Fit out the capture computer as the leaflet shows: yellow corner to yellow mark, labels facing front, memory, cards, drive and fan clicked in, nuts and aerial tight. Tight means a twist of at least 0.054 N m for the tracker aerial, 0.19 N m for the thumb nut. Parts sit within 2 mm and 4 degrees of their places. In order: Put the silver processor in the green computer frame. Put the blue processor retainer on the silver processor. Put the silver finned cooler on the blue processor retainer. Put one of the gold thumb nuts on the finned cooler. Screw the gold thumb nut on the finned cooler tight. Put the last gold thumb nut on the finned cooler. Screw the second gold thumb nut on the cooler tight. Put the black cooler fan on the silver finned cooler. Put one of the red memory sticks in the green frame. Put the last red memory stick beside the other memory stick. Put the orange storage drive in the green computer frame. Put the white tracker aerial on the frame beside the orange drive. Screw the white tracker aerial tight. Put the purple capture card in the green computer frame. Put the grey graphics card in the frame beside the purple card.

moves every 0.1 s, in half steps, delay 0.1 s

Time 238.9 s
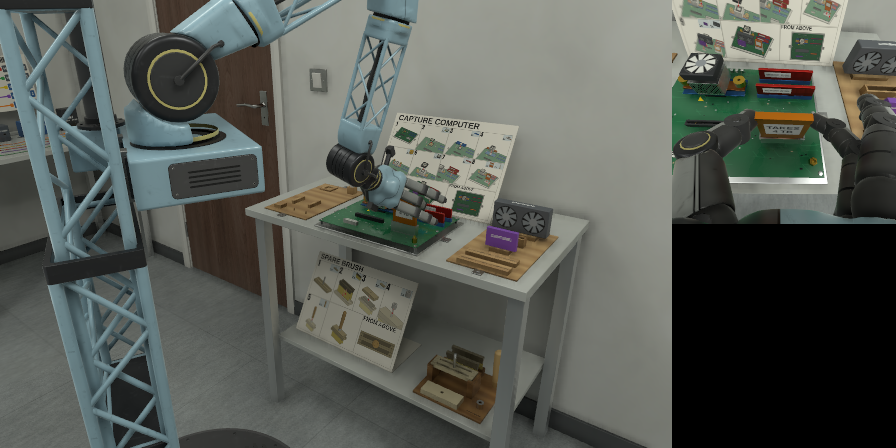C522 R545615570553556564578498437063t500456675i530598675m500542677r470594676e531462520

hold
R500514500
R500500500
R500494500
R500494500
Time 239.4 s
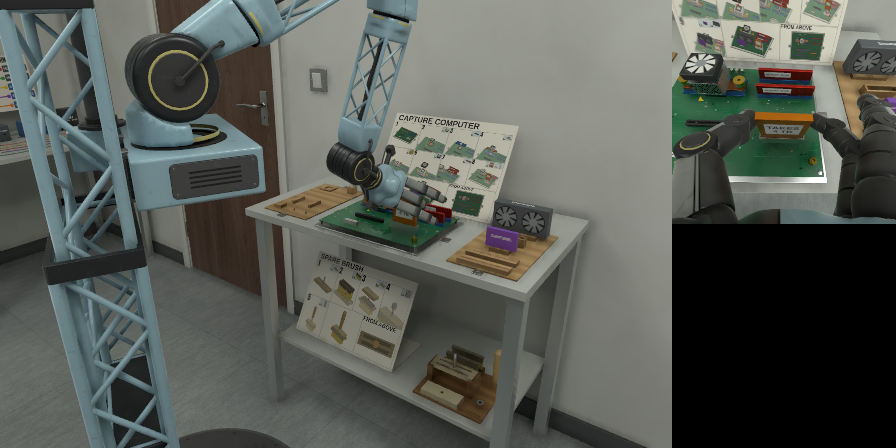C522 R545614570552557563578498437063t500456675i530598675m500542678r470594676e530461519

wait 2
Rt500516497m500475494
Rt500501500m500499500
Rt500499500m500501500
hold
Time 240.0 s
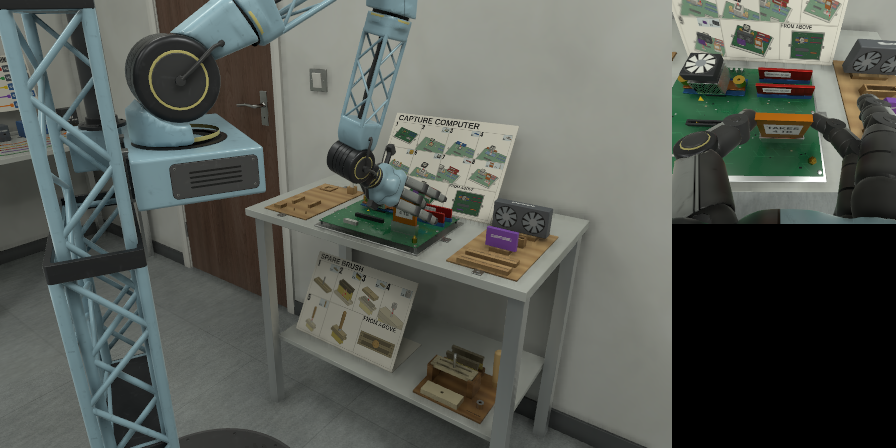C522 R545614570552557563578498437066t500454676i530598675m500544678r470594676e530460519

Rt500499500
Ri500502499m500501500r500502499
Rt500495500i500503498m500504500r500504498
Rt500492500i500515491m500508500r500514493
Ri500516490m500507500r500522488
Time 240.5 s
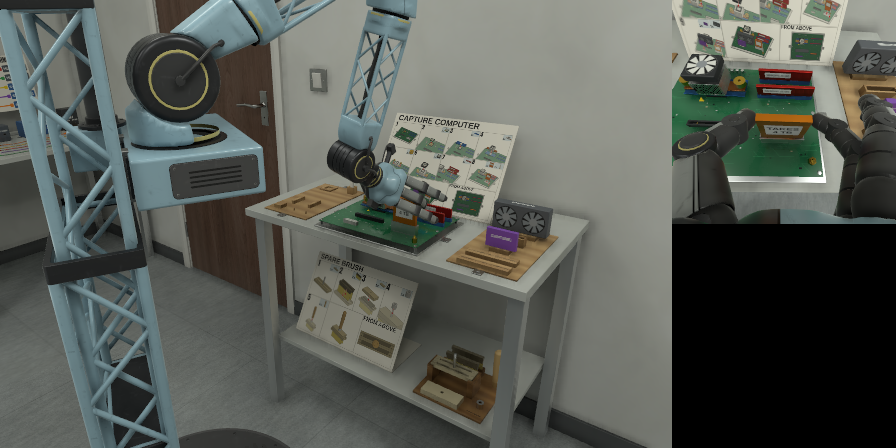C522 R545614570552557563578498437071t500451676i530600674m500546678r470596675e530460519

Rt500496500i500516489m500504500r500520488
Rt500499500i500514490r500515490
Ri500510492r500510492
Ri500507494
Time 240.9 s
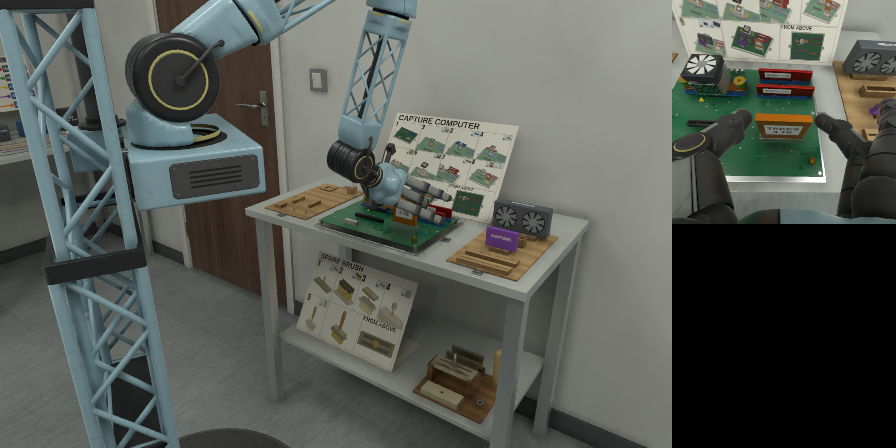C522 R545614570552557563578498437082t500446676i530621660m500551678r470621660e530460519

Rr500503497
Ri500502498
Rr500502498
Rr500504496
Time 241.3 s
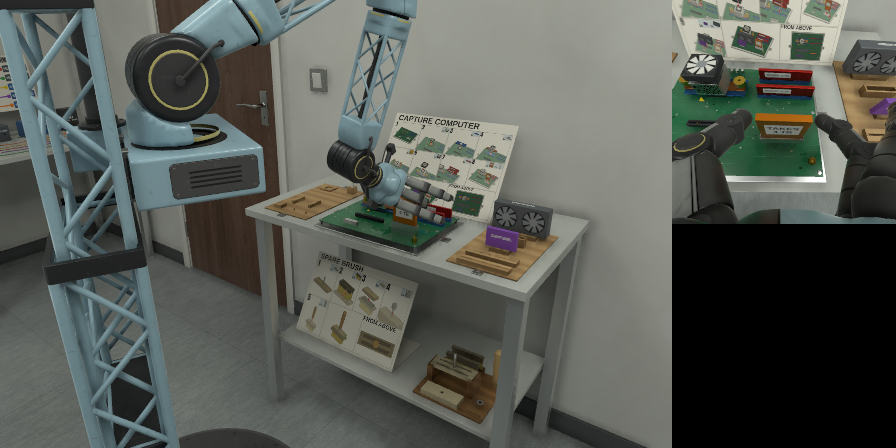C522 R545614570552557563578498437082t500446676i530624657m500551678r470621660e530460519

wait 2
R499470504497498497500t500504500m500496500r500503497
R496440513492492493500t500507500m500493500
R487430538476476484500t500510500m500490500e414404524
R480446559461462477500t500512500m500489500r500503497e391408550
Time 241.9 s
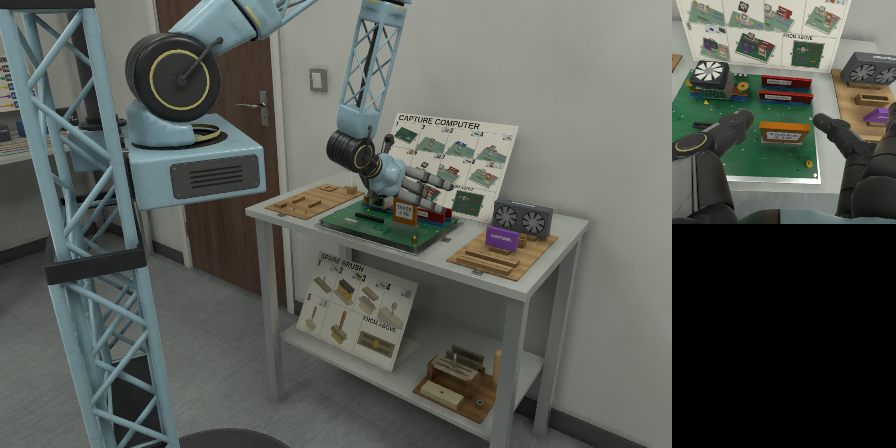C522 R544605572551559563582490443071t500452676i530624657m500546678r470621660e521449520

R477464575454454472500t500512500m500488500
R475474574454454472500t500512500m500488500
R477480570454454474500t500512500m500488500
R475484574454452474500t500512500m500488500
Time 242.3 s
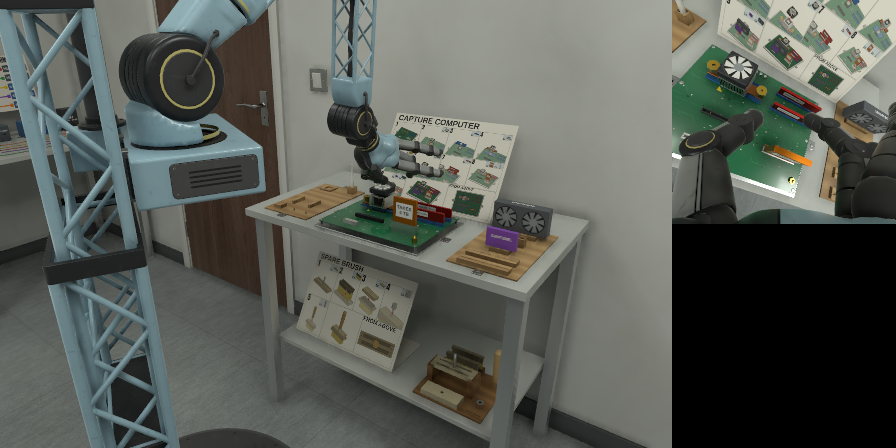C522 R539599587544569558590461479044t500464676i530624657m500532678r470621661e501437531

R472488577452450473500t500512500m500489500
R472490579454446474500t500505499i500499501m500492498r500503497
R473490582453444476500t500501500i500501500m500499500r500504496e420488543
R473494582453440478500t500501500m500499500
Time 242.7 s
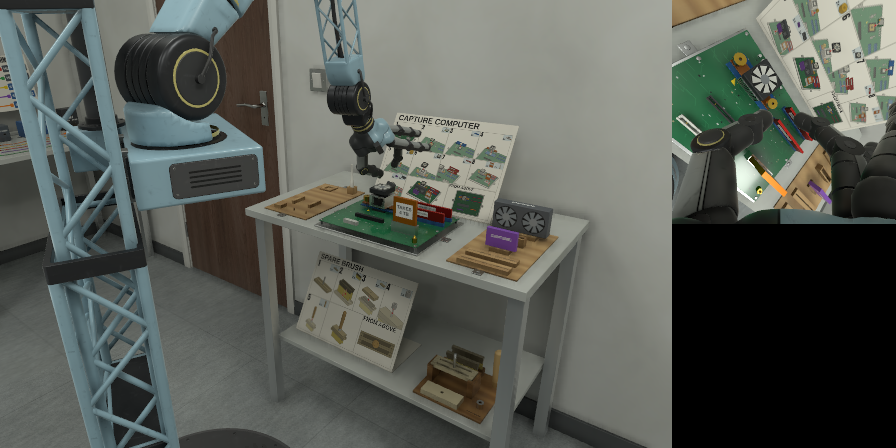C522 R534597601538578551582447521025t500474675i530624657m500522677r470620661e486433540

R472496583454438479500t500505499i500500501m500494499r500504496
R472498585456436481500t500515495i500494505m500478491r500501499
R471500587457434484500t500501500i500499500m500500501r500505496
R473502586460432487500t500499501i500501499
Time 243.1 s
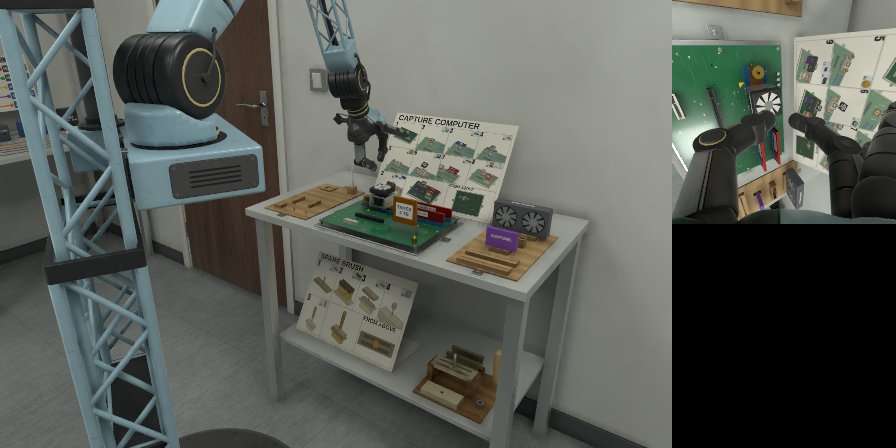C522 R528597620528588537550453573005t500481673i530619662m500509673r470619662e473435549

R473504586463430490500i500505496m500512505r500505496
R473504586465430492500r500504496
R473504588468428496500i500504496
R471508587470426501500i500502498
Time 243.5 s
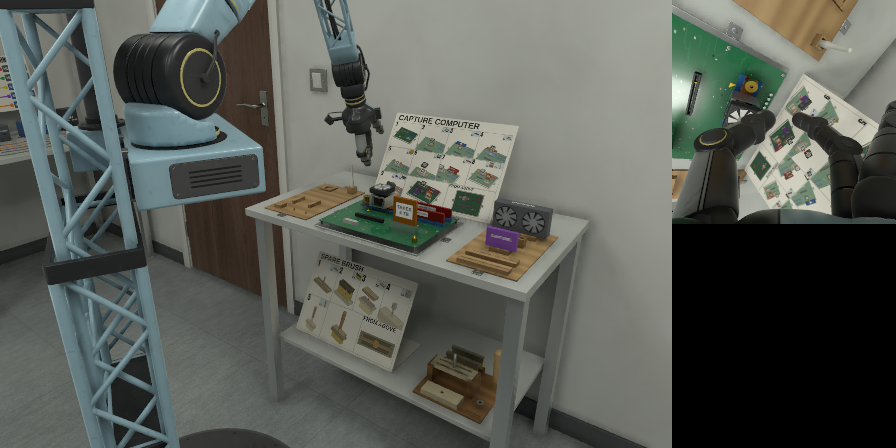C522 R522598637519595525504474597021t500477675i530623658m500521678r470624658e482442552

R473510586473426504500r500501499
R476512585477426505500
R473514586480424508500
R474518584482424509500
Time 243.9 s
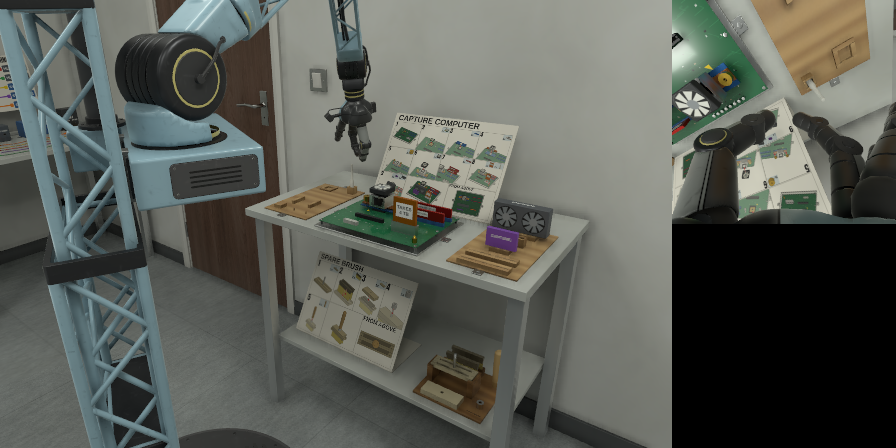C522 R516601654506599513454491588021t500477675i530625657m500521678r470625657e498459555

R479522577486430510500
R479524563491444509500
R485524544493460508500
R492514523
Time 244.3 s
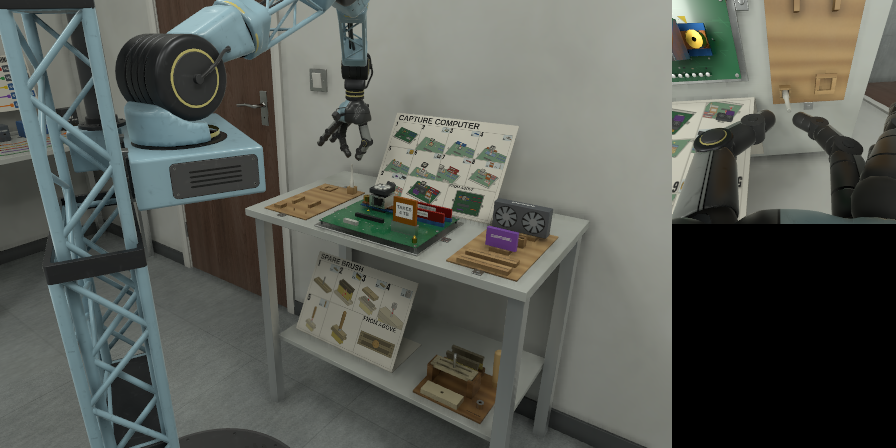C522 R513605666497600505425494566021t500477675i530625657m500521678r470625657e502475561

R496506507
R496498499503500499500
hold
R500500500
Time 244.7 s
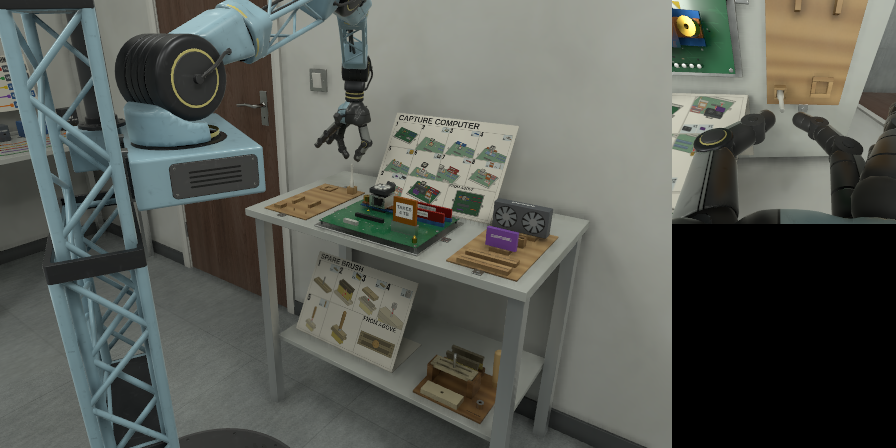C522 R512606667496600504421494562021t500477675i530625657m500521678r470625657e502480564

hold
R499512502
R501530503
R501544503
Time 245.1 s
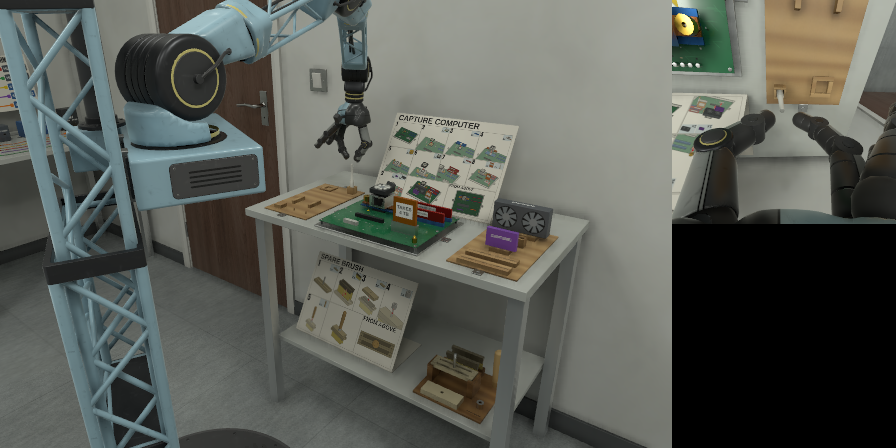C522 R512608668496600504421494562021t500477675i530625657m500521678r470625657e502482564

R502544501
R500530500
hold
hold
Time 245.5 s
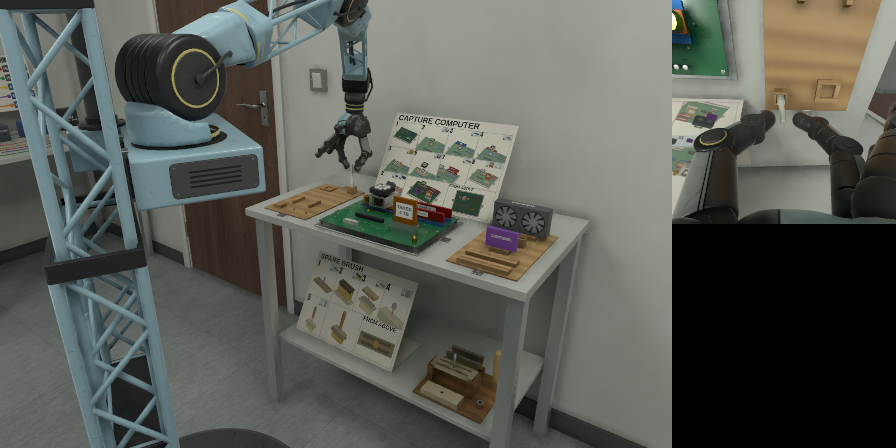C522 R512615668496600504421494562021t500477675i530625657m500521678r470625657e503487566

Rm500499500
Rt500503500m500496500
Rt500504500m500495500
Rm500495500
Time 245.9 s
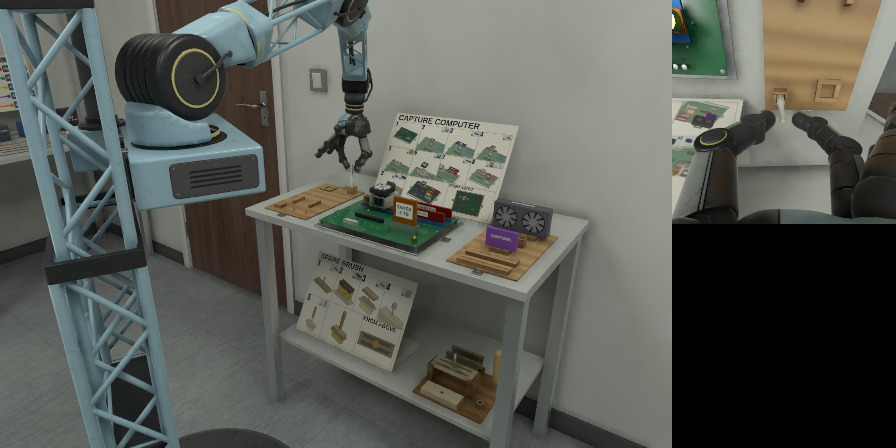C522 R512615668496600504421494562017t500478675i530625657m500519678r470625657e503487566

Rt500504501m500495500
Rt500504501m500495500
Rt500504500m500495500
Rt500505500m500495500
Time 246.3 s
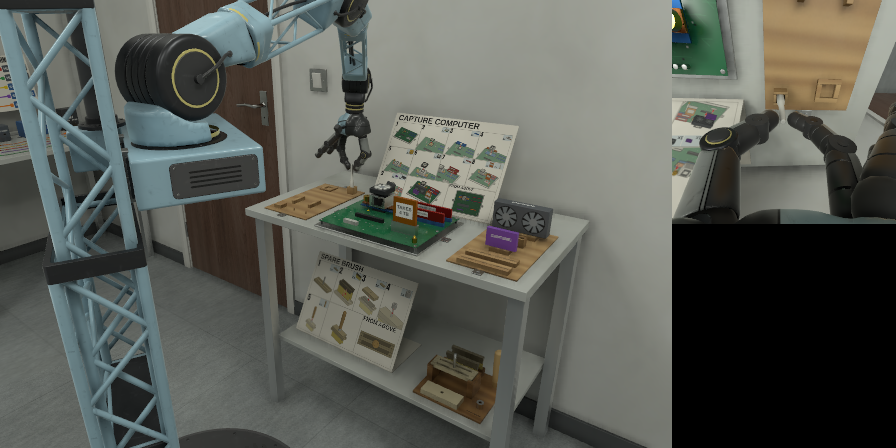C522 R512615668496600504421494562007t500483676i530625657m500513678r470625657e503487566

Rt500506500m500495500
Rt500501499m500498499
Rt500505498i500497503m500491496r500497503
Rt500508495i500493506m500484492r500493506
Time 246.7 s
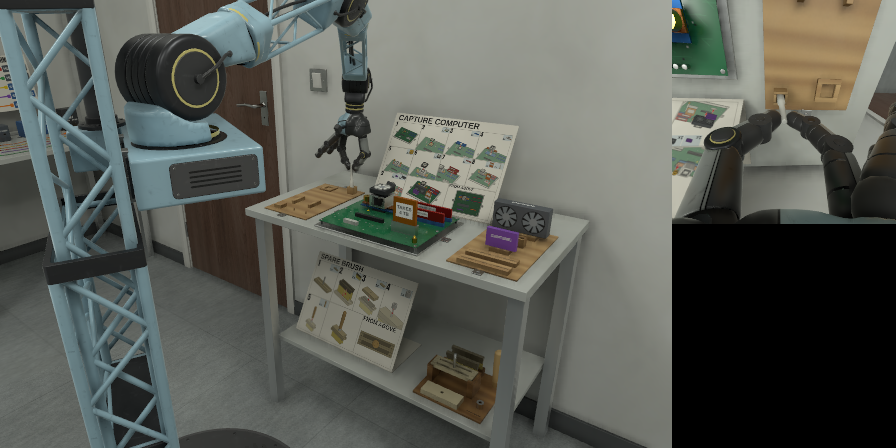C522 R512615668496600504421494562004t500484676i530624657m500512678r470624657e503487566

Rt500511495m500482491r500493506
Ri500492506m500483492r500492506
Rt500511496i500492506r500492506
Ri500492506r500492506
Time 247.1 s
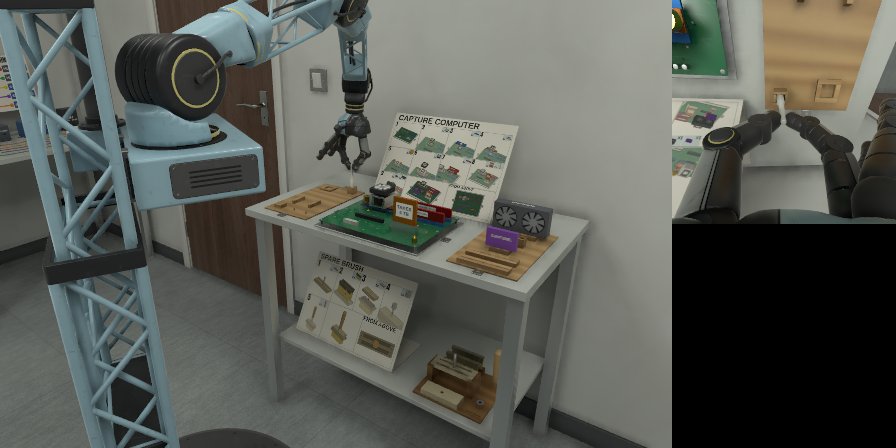C522 R512615668496600504421494562002t500485675i530615664m500510677r470615664e503487566

Ri500492505r500492505
Ri500492505r500492505
R500492500i500492505r500492505
R500468500i500492505r500492505
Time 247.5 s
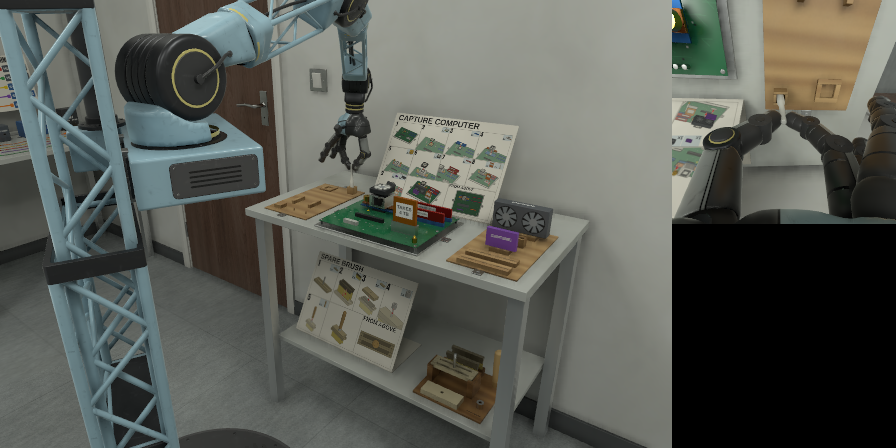C522 R512615668496600504421494562002t500485676i530606671m500510678r470606671e502486566

R501442496i500492504r500492505
R504426487500494500500
R510424470500486500500
R520426439498472499500i500496501r500499500
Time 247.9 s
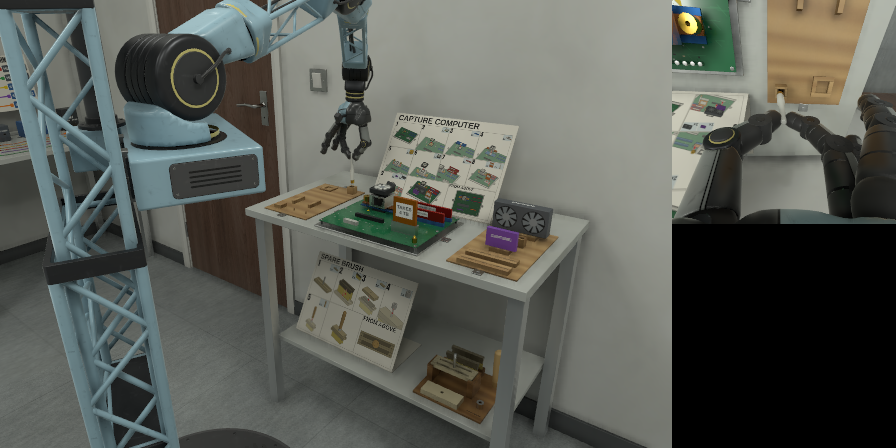C522 R513602666496600505419494558002t500485676i530598675m500510678r470599675e503477561

R532430410499460497500
R538436392499452497500
R540444387499448497500i500499501r500498501
R539450384497446497500
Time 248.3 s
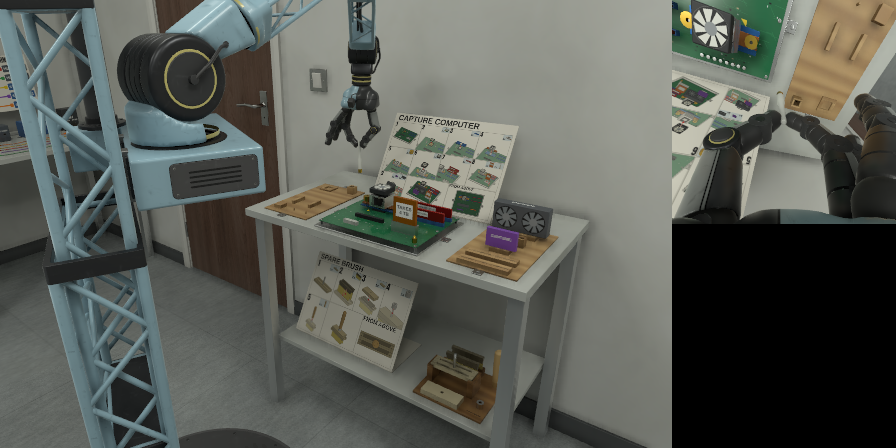C522 R519590649497600504407496535002t500485676i530594676m500510678r470598675e508464550

R539456382497446497500
R542458381496446499500
R542462379496444501500e540458398
R542468379496444501500
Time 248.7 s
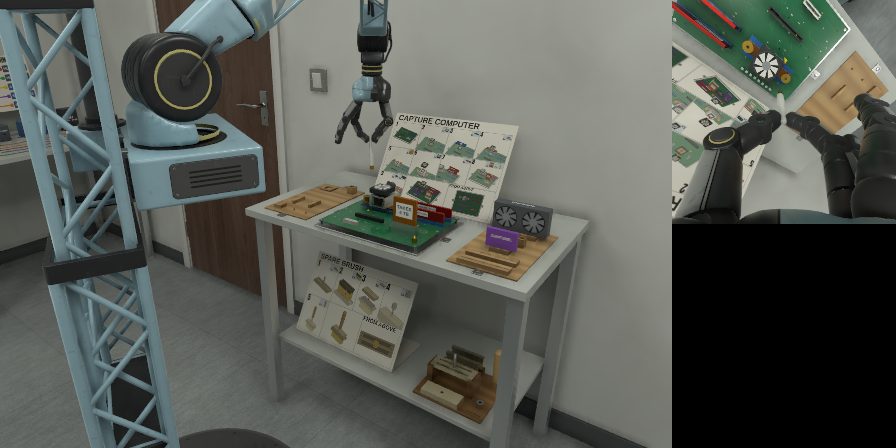C522 R527580623498600501400498493002t500485676i530594677m500510678r470596676e517448525

R543474377496444501500
R543478377496444501500
R544484375496444501500
R544492375496444501500
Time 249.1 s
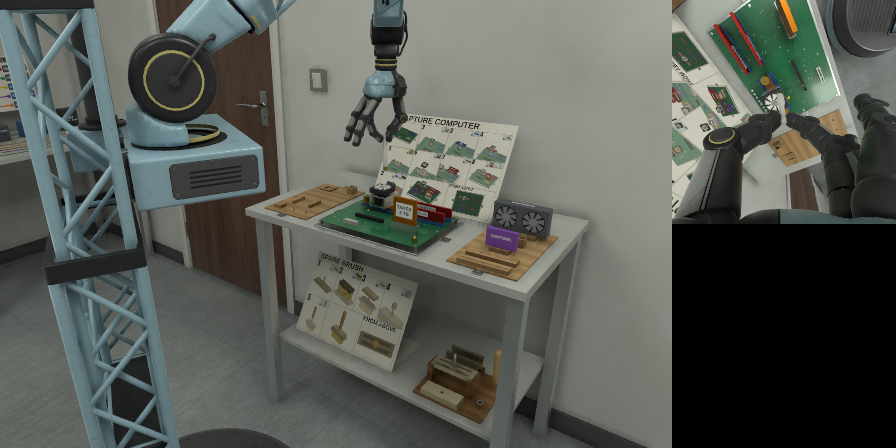C522 R536576598499600499410498456002t500485676i530594677m500510678r470596676e522441505

R544500375497442503500
R543512377497442503500
R542526379497446503500
R540546387497448503500e535524419
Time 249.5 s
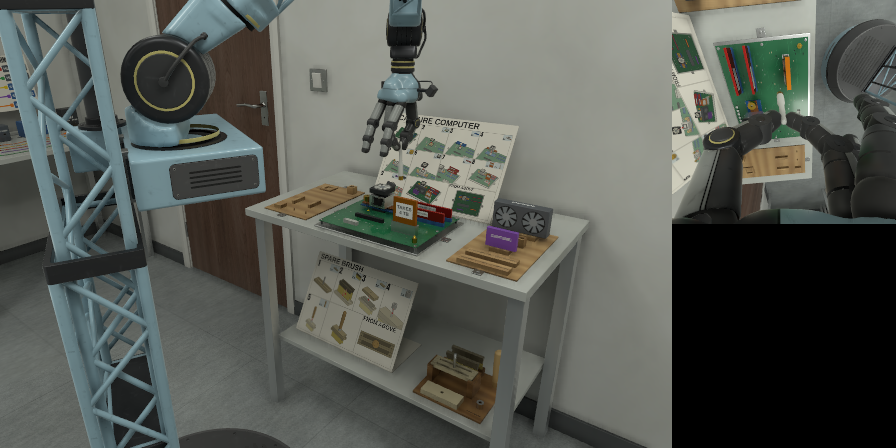C522 R544578573499600496435496424002t500485676i530594677m500510678r470596676e526439485

R535566400496454505500e541538434
R529588419497462503500e546550458
R521600442497474501500e544556483
R511598466498486499500
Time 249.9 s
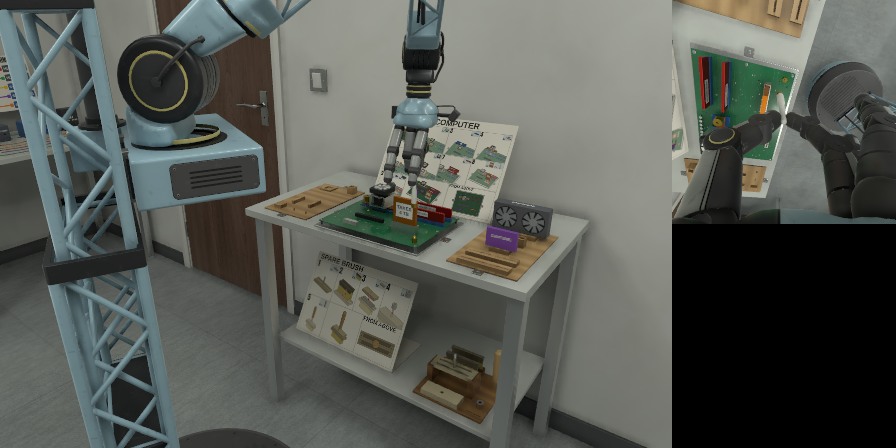C522 R550594556498600494458494410002t500485676i530594677m500510678r470596676e535448475

R506580483500494500500
R500544494
hold
hold
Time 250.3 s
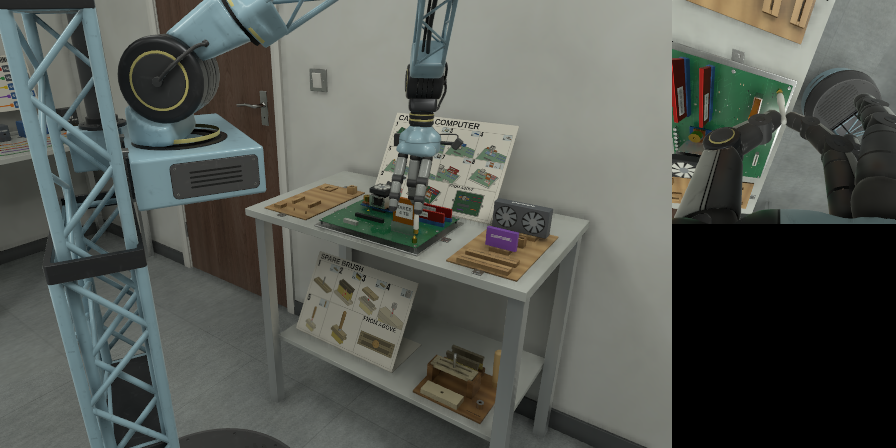C522 R551605554498600494460493408002t500485676i530594677m500510678r470596676e539454476

R499498502498500499500
hold
hold
R497512501
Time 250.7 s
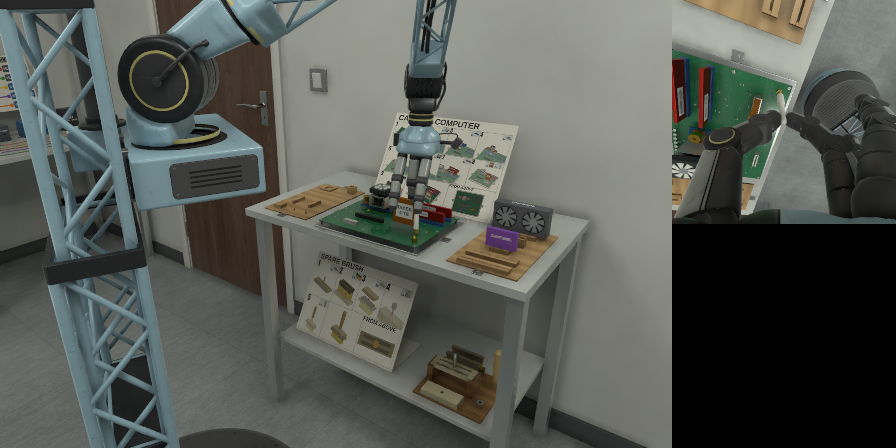C522 R551605554498600493460493408002t500485676i530594677m500510678r470596676e539454477

R497522501
R497520503499500502500
hold
hold
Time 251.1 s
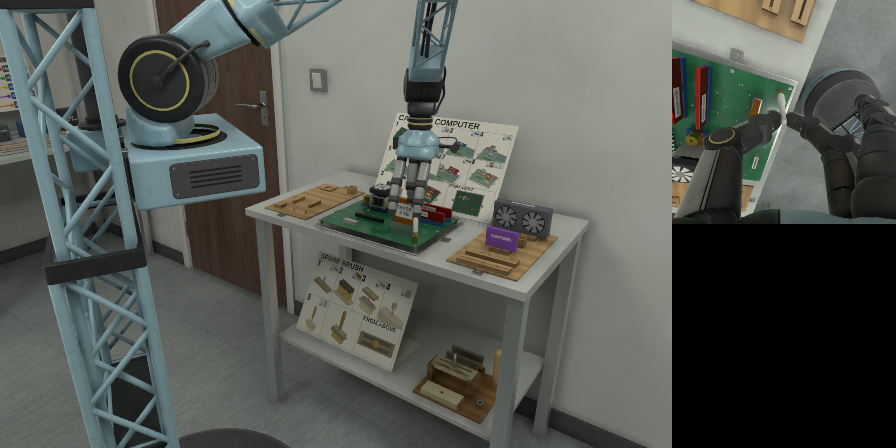C522 R550607555497600493461492408001t500486675i530594677m500510677r470596676e540456478

hold
R502506501500542500500
R502506501500584500500
R504506501500608500500
R502502501500610500500
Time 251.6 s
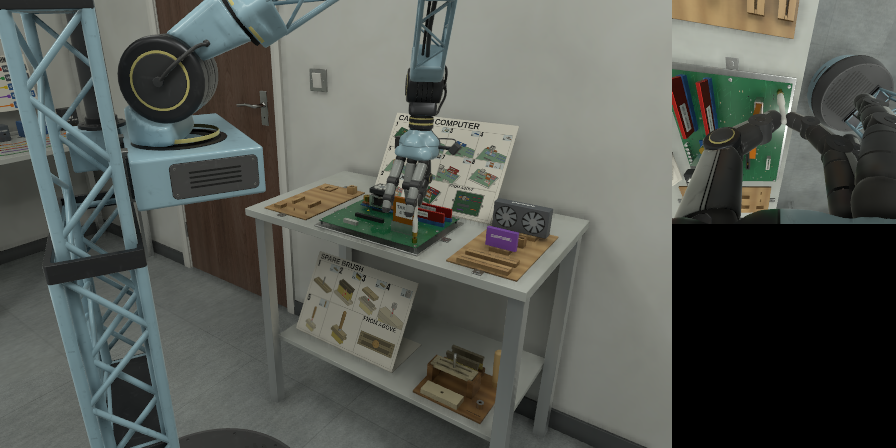C522 R550608555495600494431492428002t500485676i530594677m500510677r470596676e538453481

R503498499500610500500
R503500499500608500500
R503498499500608500500
R503498497500610500500
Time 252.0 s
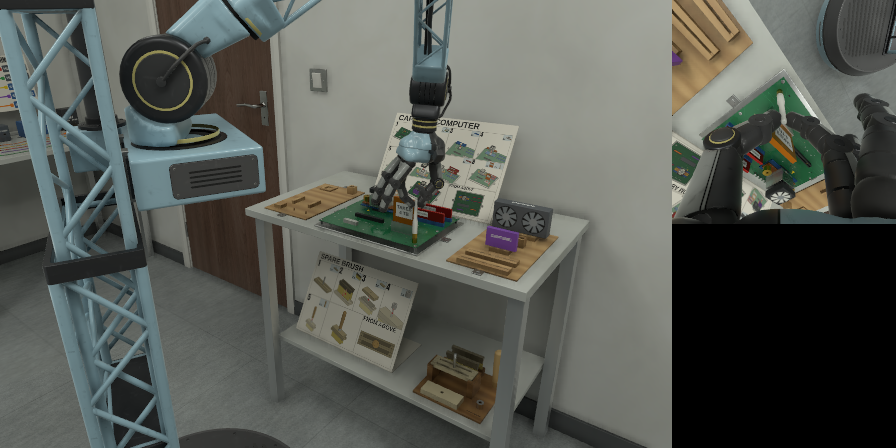C522 R551608555493600500400493496002t500486676i530594677m500510678r470596676e533447487

R503500497500612500500
R501500496500614500500
R501498496500614500500
R499500496500614500500
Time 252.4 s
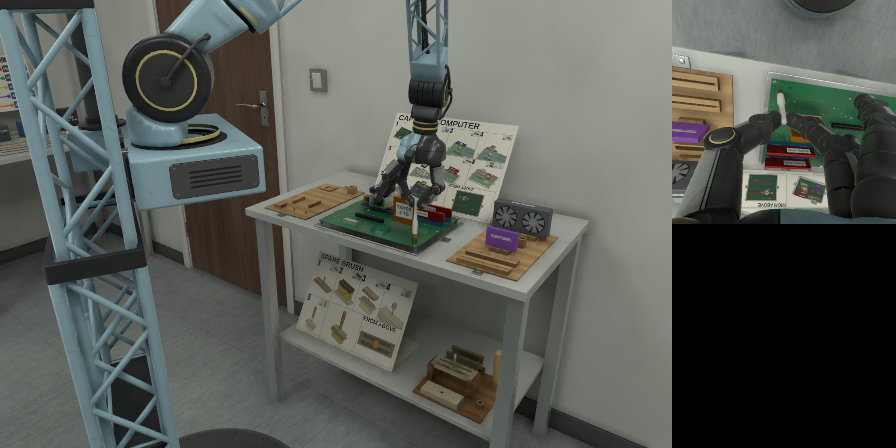C522 R551608555495600505427493568002t500486676i530594677m500511678r470596676e525441495

R499500496500616500500
R497498495500618500500
R497500497500622500500
R496500499500624500500
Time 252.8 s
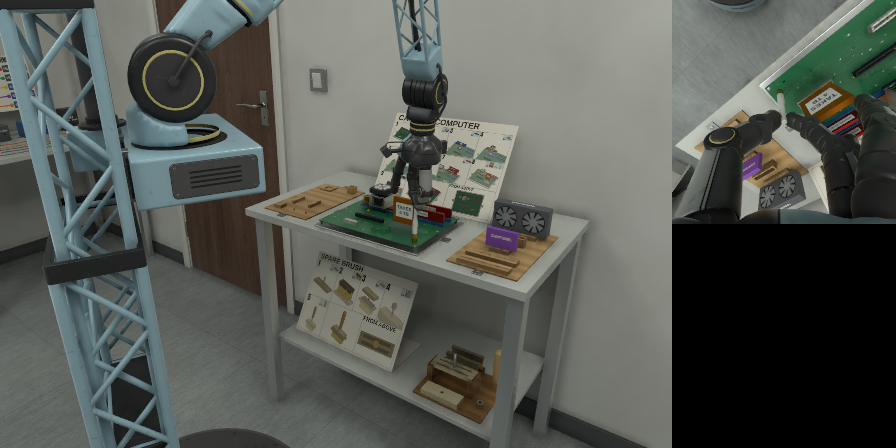C522 R551608554501600508500492600002t500486676i530594677m500511678r470596676e516436507

R496500499498624499500
R496500499498624499500
R496500501500624500500
R496500501500624500500
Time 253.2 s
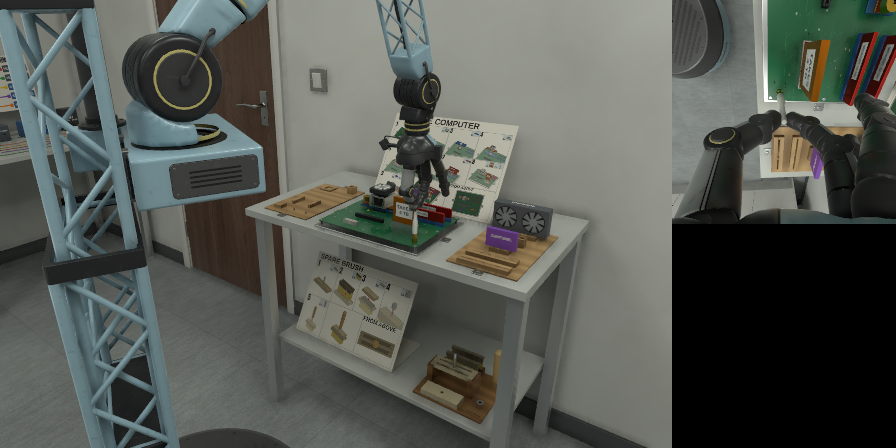C522 R551608554507600505576491564002t500486676i530594677m500511678r470596676e505434522

R496500501498624499500
R495500503498622499500
R497500503498620499500
R497500503500618500500
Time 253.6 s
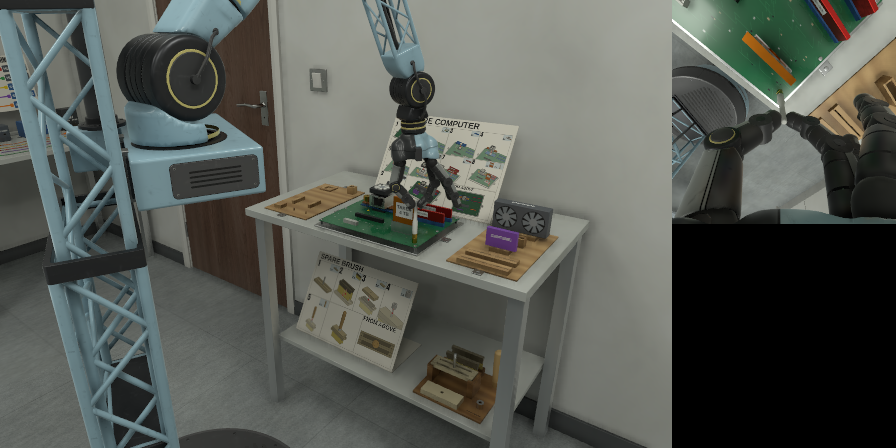C522 R551607554509600499598491484002t500486676i530594677m500511678r470596676e493436538

R499500504500618500500
R499500504500618500500
R501500504498616499500
R501500504498612499500
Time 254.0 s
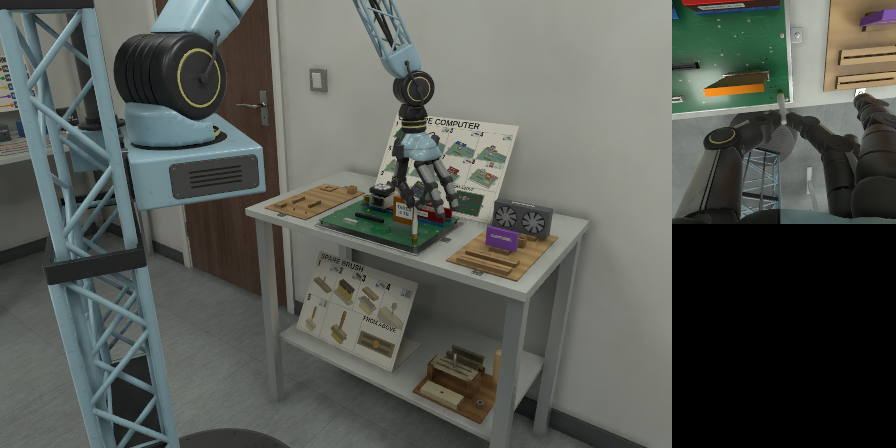C522 R550607554505600494554492416002t500486676i530594677m500511678r470596676e483442551

R501500504500610500500
R501500503500608500500
R502500501500608500500
R502500501500608500500
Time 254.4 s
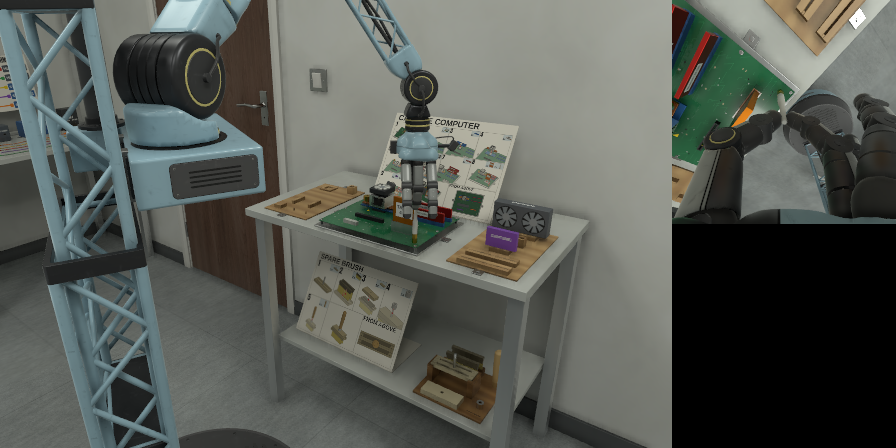C522 R550607555499600493481493402002t500486676i530594677m500511678r470596676e477449561

R504500501500608500500
R504500501499608502500
R503500499499592502500
R503500499500554500500
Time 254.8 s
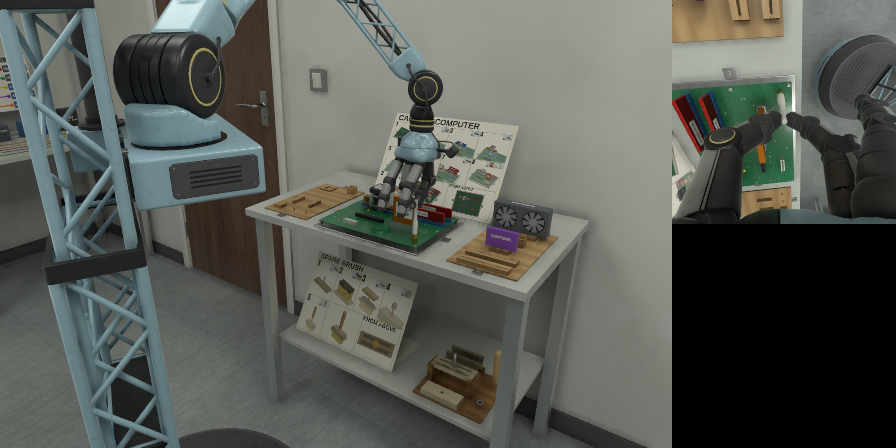C522 R550607556494600496419493442002t500486676i530594677m500511678r470596676e474455566

hold
hold
Rt500509496m500485494r500499500
Rt500504499m500494498
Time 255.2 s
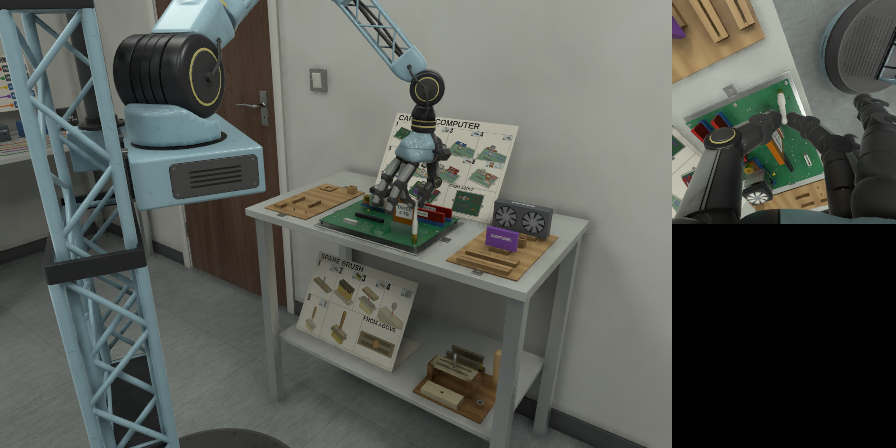C522 R550607556494600497411493455003t500486676i530594677m500512678r470595676e474456567

Rt500499500m500499500r500501500
Rm500500499r500501500
Rt500499500m500500499
Rt500499499m500500499
Rt500497500m500502500
Rt500494500i500507497m500505500r500506497
Rt500495500i500517491m500506500r500515491
Rt500497500i500517491m500504500r500517490
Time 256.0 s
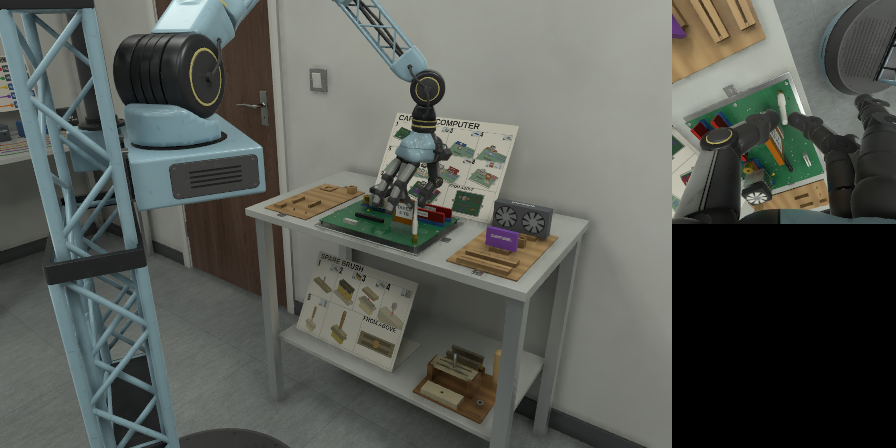C522 R551607555494600497411493454013t500480676i530601674m500517678r470601674e474456566

Ri500516490m500501500r500516490
Ri500513490r500514489
R500500500500498500500i500510492r500510491
R499500497500468500500i500509492r500508493
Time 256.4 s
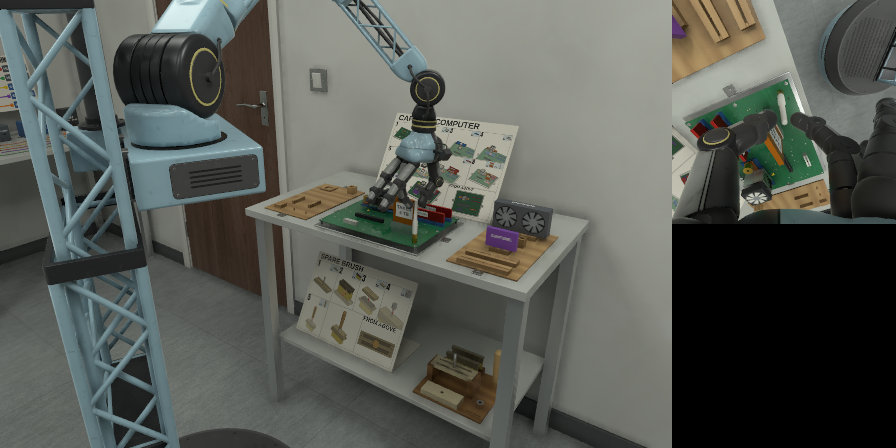C522 R551607555494600497412493454015t500479676i530618662m500518678r470619661e474456566

R499498497500428500500i500506495e518470472
R499496496501402498500
R501496498503394499500
R500500500500392500500
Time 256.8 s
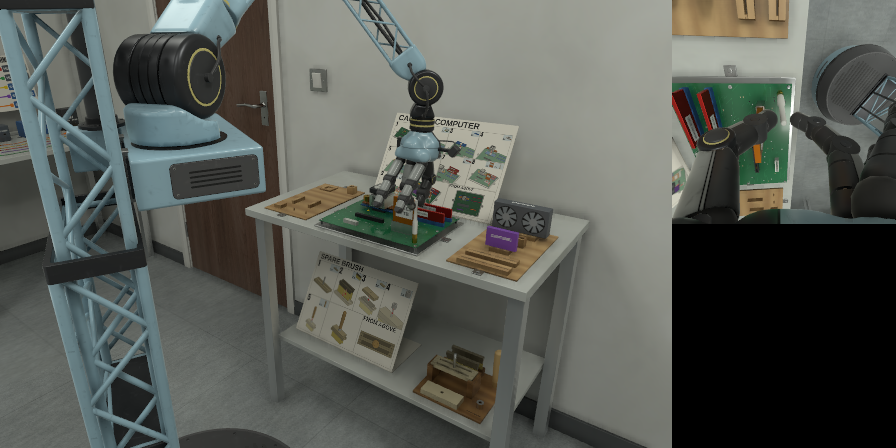C522 R550607555498600494452494412015t500479676i530625657m500518678r470624657e478449560

R501500503500390500500
R500500500500390500500
R499498497500390500500
R499498497500388500500
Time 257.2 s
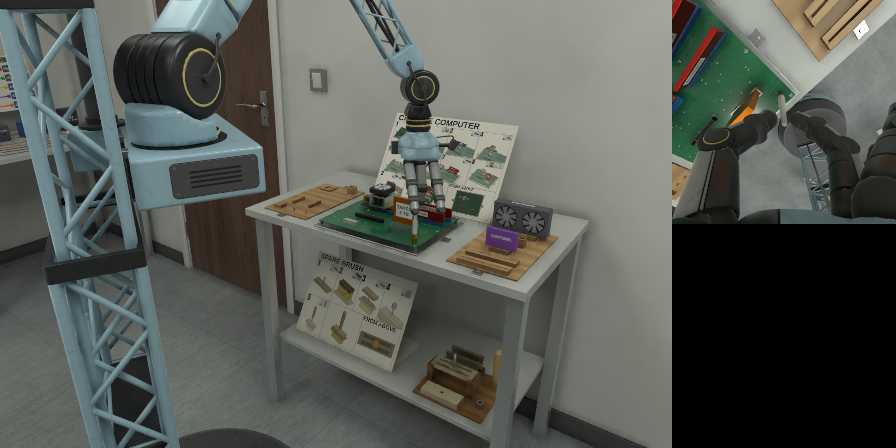C522 R551607555503600493527493404015t500479676i530624657m500518678r470624657e483443552

R498498499500386500500
R500498500500384500500
R499500497500382500500
R500500500502382501500
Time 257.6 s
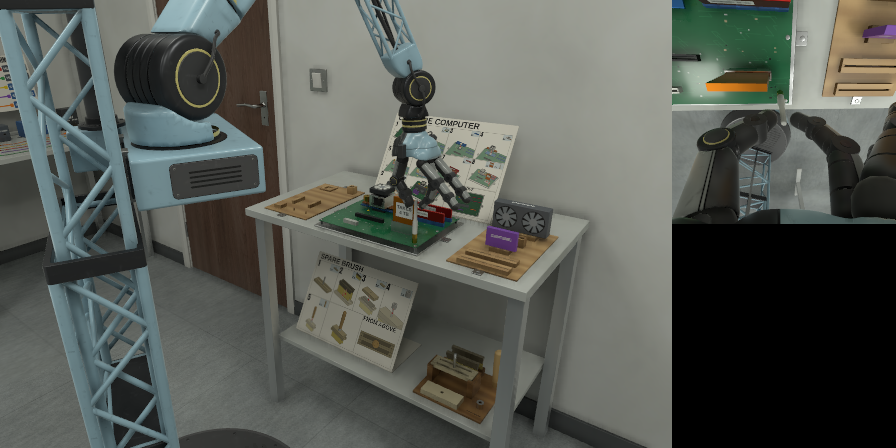C522 R551607555507600495583492445015t500479676i530624657m500518678r470624657e489439544

R501500498502382501500
R501498498502384501500
R501500498500384500500
R500500500500384500500
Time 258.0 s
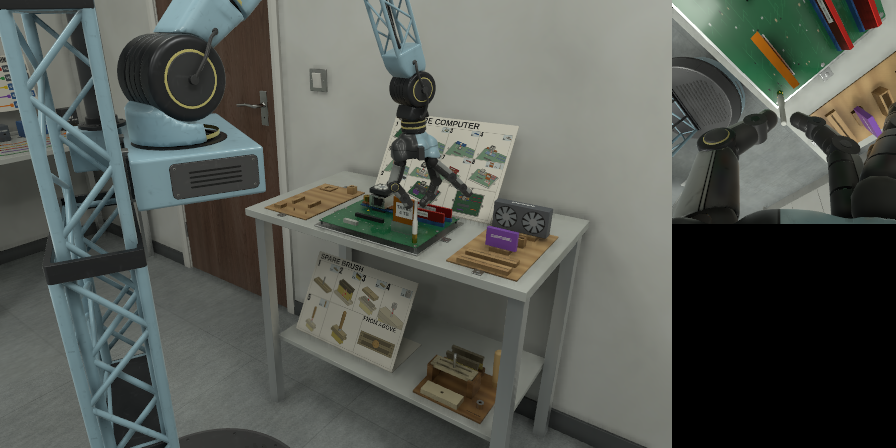C522 R551607555508600502594492534015t500479676i530624657m500518678r470624657e502434527

R500500500499382502500
R501498498501382503500
R503498499501382503500
R503500499501384503500
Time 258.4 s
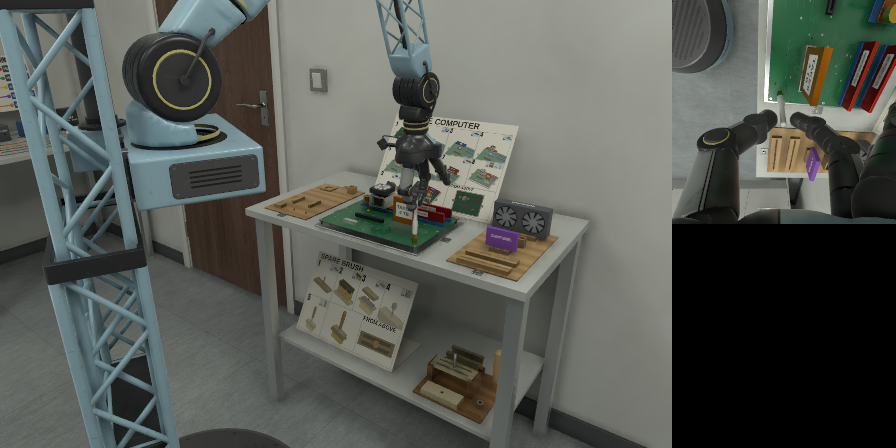C522 R551607555504600506538493592015t500479676i530624657m500518678r470624657e512435512

R501500498499384502500
R501502498500384500500
R501500498502382501500
R501500498501384503500
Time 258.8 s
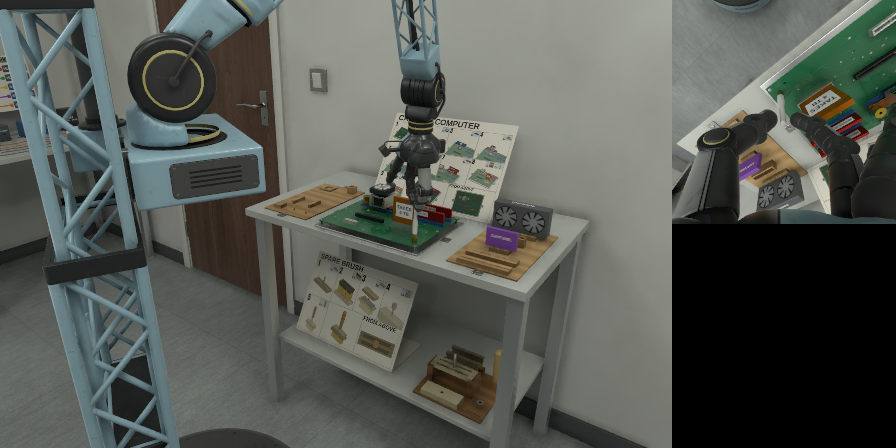C522 R551607555498600506458494590015t500479676i530624657m500518678r470624657e522439499

R503502499499386502500
R500502500500386500500
R499502502500388500500
R500500500500388500500
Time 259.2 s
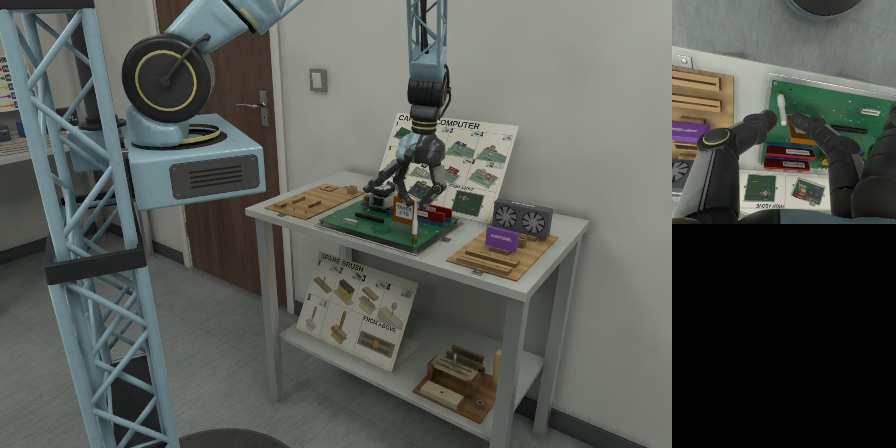C522 R551608554495600502409494541015t500479676i530624657m500518678r470624657e529444490

R500500500500390500500
R498500499500392500500
R497500501499394502500
R499500502499394502500
